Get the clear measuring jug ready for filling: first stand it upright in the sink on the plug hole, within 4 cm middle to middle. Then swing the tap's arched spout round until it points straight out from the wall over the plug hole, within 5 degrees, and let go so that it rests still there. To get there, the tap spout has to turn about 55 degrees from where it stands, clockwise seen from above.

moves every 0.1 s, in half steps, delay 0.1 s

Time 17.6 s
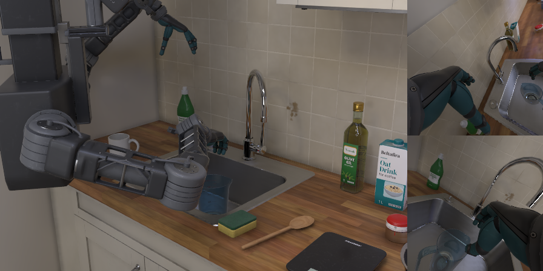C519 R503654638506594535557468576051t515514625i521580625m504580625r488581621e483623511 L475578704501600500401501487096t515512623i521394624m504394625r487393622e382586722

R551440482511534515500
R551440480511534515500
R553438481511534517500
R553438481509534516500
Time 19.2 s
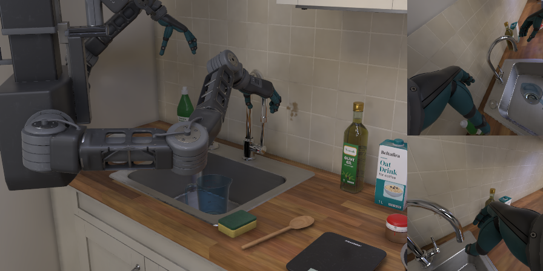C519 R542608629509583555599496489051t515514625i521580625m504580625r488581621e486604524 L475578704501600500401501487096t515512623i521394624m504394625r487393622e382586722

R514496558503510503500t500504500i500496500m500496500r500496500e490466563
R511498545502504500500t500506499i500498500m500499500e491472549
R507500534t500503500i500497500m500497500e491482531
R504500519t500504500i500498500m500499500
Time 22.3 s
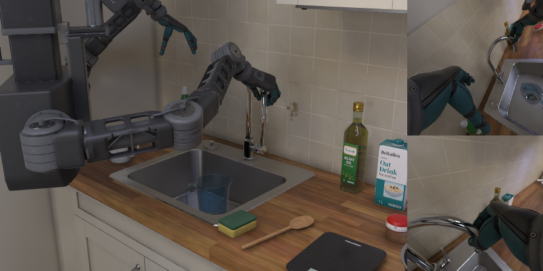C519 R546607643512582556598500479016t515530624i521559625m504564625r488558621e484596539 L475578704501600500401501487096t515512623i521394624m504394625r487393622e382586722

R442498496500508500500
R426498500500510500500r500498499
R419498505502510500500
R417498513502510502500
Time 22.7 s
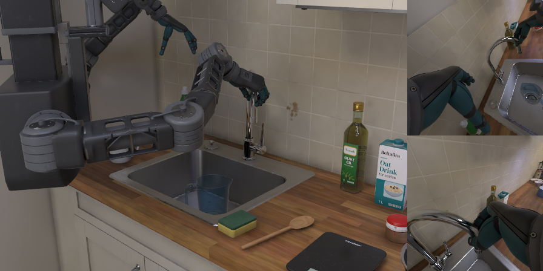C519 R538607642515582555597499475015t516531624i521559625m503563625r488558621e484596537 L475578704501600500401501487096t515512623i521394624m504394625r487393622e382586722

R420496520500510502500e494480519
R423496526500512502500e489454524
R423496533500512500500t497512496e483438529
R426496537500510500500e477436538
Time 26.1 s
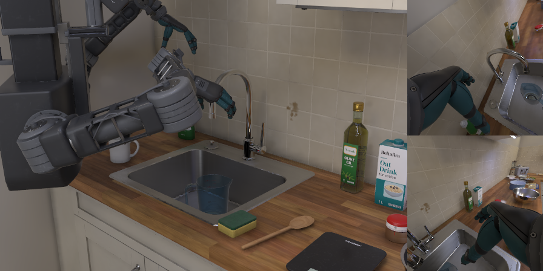C519 R506607614524582553591500459089t515495625i521599626m504599626r487599621e481575508 L475578704501600500401501487096t515512623i521394624m504394625r487393622e382586722

hold
hold
hold
hold
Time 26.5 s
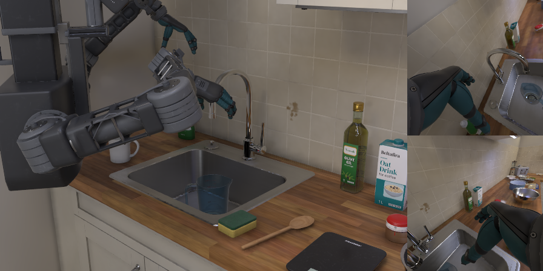C519 R506607614524582552591500459089t515495625i521599626m504599626r487599621e481575508 L475578704501600500401501487096t515512623i521394624m504394625r487393622e382586722

hold
hold
hold
hold
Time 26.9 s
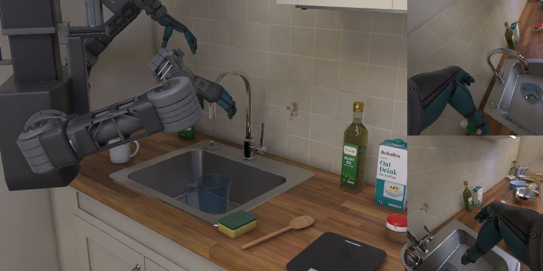C519 R506607614524582552591500459089t515495625i521599626m504599626r487599621e481575508 L475578704501600500401501487096t515512623i521394624m504394625r487393622e382586722

done
